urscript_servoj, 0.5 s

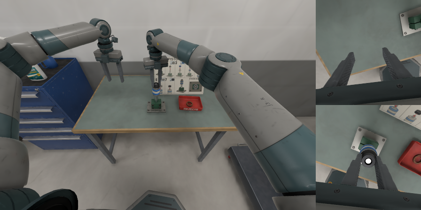R joints 94 -10 -86 41 -90 95 -152, 724 111 996, -1 0 -100, 40 -92 0, 33. L joints 103 45 -96 82 99 -94 36, 680 349 1035, 0 0 -100, -1 -100 0, 70. Torso joints 683. Base. Head 8 45. Camera 137 15 1410, 69 10 -71, 14 -99 0
servoj([1.6401, -0.1744, -1.5055, 0.7211, -1.5664, 1.6591, -2.6565]) # right
rq_move(190) # right
servoj([1.7969, 0.7904, -1.6771, 1.4330, 1.7197, -1.6465, 0.6348]) # left
rq_move(116) # left
set_torso([0.683])
set_base([0.000, 0.000, 0.0000])
set_head([0.1437, 0.7884])

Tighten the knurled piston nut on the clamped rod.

servoj([1.6406, -0.1695, -1.5083, 0.7248, -1.5584, 1.6548, -1.5918]) # right
rq_move(214) # right
set_base([0.000, 0.000, -0.0002])
set_head([0.1436, 0.7873])
